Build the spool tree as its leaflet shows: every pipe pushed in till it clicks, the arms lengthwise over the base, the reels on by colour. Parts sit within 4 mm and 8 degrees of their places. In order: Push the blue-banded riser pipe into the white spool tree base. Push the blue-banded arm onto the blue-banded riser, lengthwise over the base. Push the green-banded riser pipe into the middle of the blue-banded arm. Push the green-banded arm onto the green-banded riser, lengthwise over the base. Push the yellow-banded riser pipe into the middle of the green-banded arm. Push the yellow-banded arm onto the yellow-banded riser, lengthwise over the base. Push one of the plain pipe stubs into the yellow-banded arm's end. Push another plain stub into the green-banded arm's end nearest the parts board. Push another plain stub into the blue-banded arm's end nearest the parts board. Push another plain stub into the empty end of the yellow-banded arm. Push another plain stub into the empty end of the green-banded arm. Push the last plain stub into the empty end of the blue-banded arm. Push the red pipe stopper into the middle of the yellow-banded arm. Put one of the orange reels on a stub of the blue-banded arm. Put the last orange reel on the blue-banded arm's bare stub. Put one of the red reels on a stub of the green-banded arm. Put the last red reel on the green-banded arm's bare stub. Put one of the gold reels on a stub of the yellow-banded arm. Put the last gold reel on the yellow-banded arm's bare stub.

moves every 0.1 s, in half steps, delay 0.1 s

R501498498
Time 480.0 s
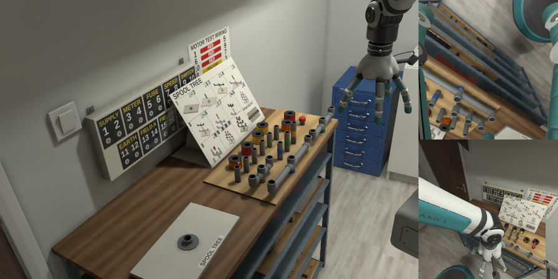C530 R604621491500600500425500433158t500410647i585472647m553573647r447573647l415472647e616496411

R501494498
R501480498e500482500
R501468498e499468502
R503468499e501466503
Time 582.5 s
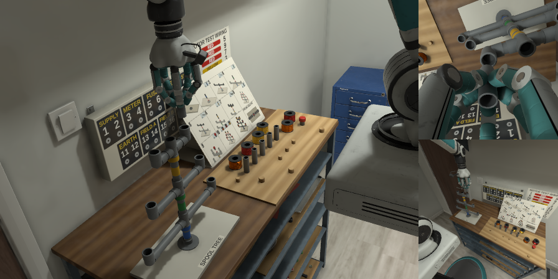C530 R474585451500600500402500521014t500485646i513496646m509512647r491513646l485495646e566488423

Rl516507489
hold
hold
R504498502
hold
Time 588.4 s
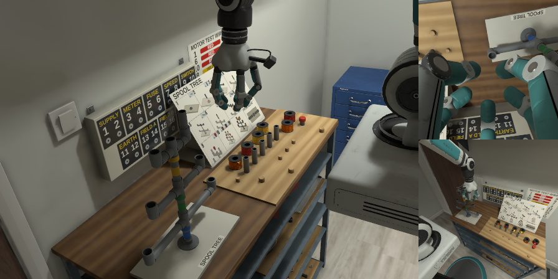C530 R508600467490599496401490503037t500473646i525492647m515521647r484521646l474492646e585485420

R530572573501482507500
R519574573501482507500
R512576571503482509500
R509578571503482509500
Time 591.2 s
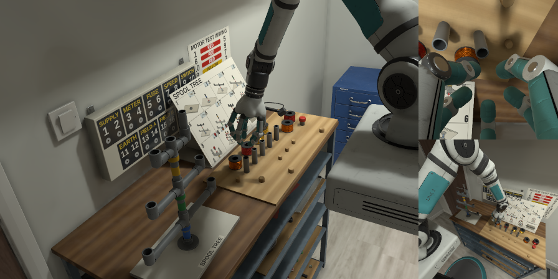C530 R514656517476597491409474468037t500473646i525492647m515521647r484521646l474492646e559513471

R503564497
R503570497
R503564497
R503548500
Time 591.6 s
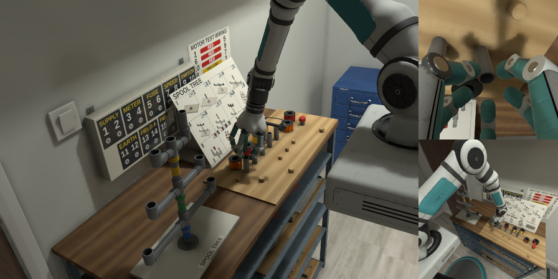C530 R514671517476597491409474468037t500473646i525492647m515521647r484521646l474492646e556522478

R503534497
R501516499
hold
R501498499
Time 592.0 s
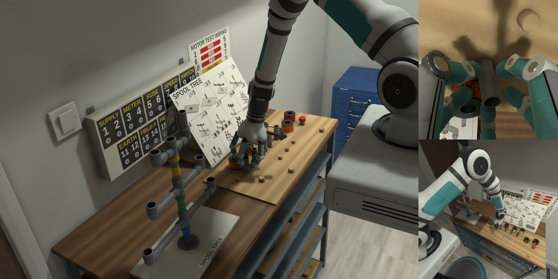C530 R515676517476597491409474468037t500473646i525492647m515521647r484521646l474492646e554526480

hold
Rt500501500i498500500m499498500r501499500l501500500
Rt500504500i495501500m497496500r503496500l504501500
Rm497496500
Rt500504500i495502500m497496500r503496500l504501500
Rt500504500i495502500m497495500r503496500l504502500
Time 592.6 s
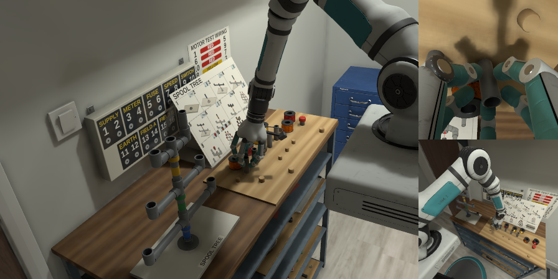C530 R515676517476597491409474468029t500477646i521493647m513518647r487518647l478493646e554526480

Rt500504500i495502500m497496500r503496500l504502500
Rt500504501i494502500m497495500r503496500l504502501
Rt500504500i494502499m496495499r503496499l504501500
Rt500505500i494502500m496495500r503496500l505501500
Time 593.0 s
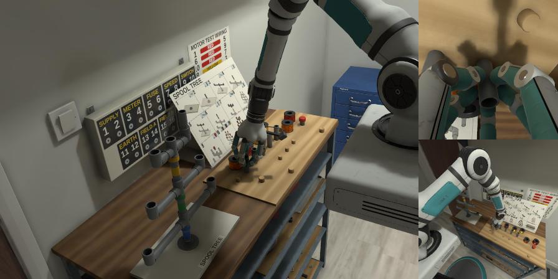C530 R515676517476597491409474468018t500482647i515495647m509513647r490514647l482494647e554526480

Rt500501500i499500500m499499500r501500500l506502500
Rt500503498i495502497m497496497r503496498l504501498
Rt500507496i489504493m493490493r507491494l509503494
Rt500510494i485505490m491487490r509488491l513504491
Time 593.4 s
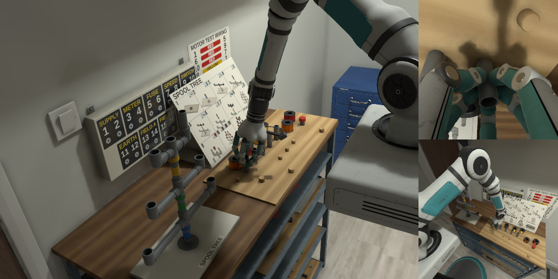C530 R515676517476597491409474468015t500483646i514496647m509512647r490513647l484495647e554526480

Rt500508496i488504493m493490493r507491493l511503493
R501496499m493491494r507492494l510503494
R501482499
R501468499i489503494m493492494
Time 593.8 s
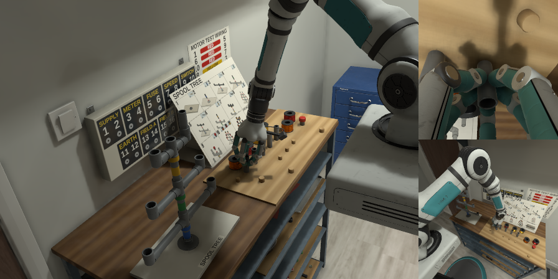C530 R515675517476597491409474468015t500484646i513496646m508511646r490512646l484495646e555525479

R500452497500496500500
R496438493500492500500
R487424477500486500500
R476414460501480499500
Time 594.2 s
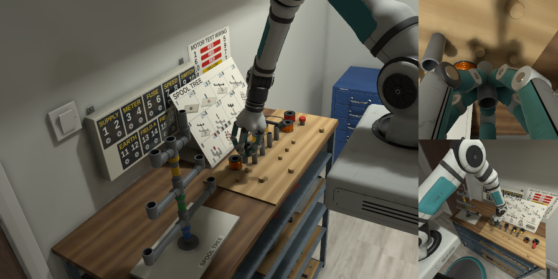C530 R513662515476597490411474463015t500484646i513496647m508511646r490512646l484495646e557516473

R466414444501474499500i489504494m493491494r508491494l511503494
R461418435501472499500t500509496i487504493m492490493r509490493l513504493
R458422432500468497500t500510495i486505492m491489492r510489492l514504492
R457424431500466497500i485505491m491488492l515504492
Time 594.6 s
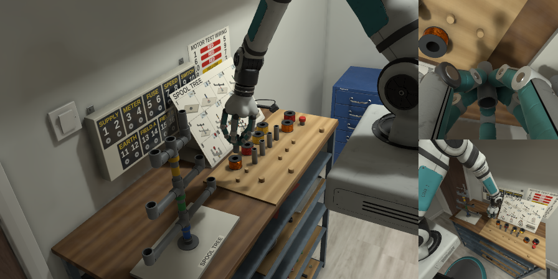C530 R505643501481597487421477444014t500484646i513496647m508511646r490512646l484495646e558504458

R458424432500466497500
R460424431501466499500
R458422432501468499500
R457424431500470497500
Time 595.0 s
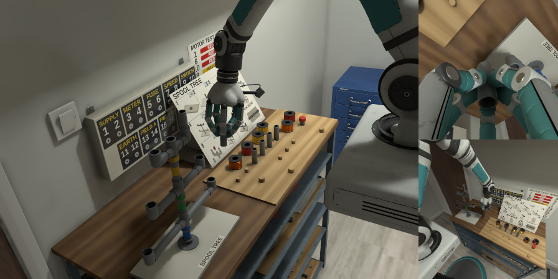C530 R495627486486598485437479425014t500484646i513496647m508511646r490512646l484495646e559496445

R457426431500474497500
R457434428500478500500
R457456428500486500500
R460478431499494499500
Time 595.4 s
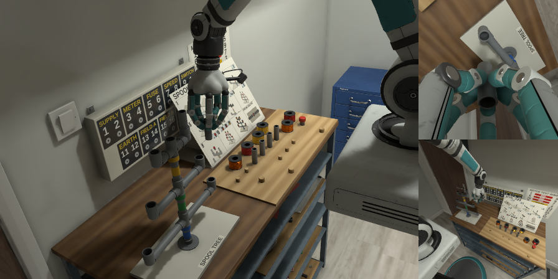C530 R485614470490598484449481416014t500484646i513496647m508511646r490512646l484495646e561492435

R469494447t500509495i487504492m492491493r509491493l513503493
R481502465499498501500t500507496i489503494m493493494r508492494l510503494
R493502481
Rl510503495
